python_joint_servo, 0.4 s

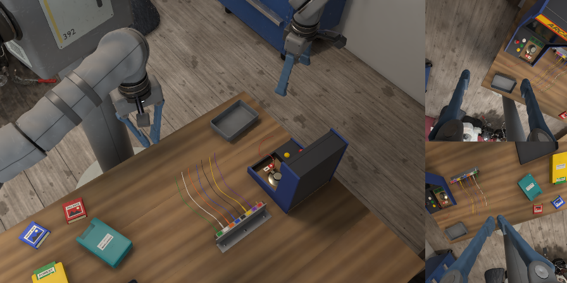R joints 87 34 -75 121 -139 131 -119, 431 -103 295, 11 -2 -99, -38 -93 -2, 6. L joints 76 53 -67 96 129 -128 94, 547 324 248, 0 0 -100, 12 -99 0, 124. Camera 897 -408 1069, -37 42 -83, 75 66 0
right.servo_j([1.518, 0.588, -1.307, 2.119, -2.426, 2.282, -2.076])
right.gripper.move(0.006)
left.servo_j([1.331, 0.918, -1.175, 1.680, 2.247, -2.240, 1.637])
left.gripper.move(0.124)

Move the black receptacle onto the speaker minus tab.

right.servo_j([1.480, 0.560, -1.364, 2.108, -2.545, 2.225, -1.678])
right.gripper.move(0.008)
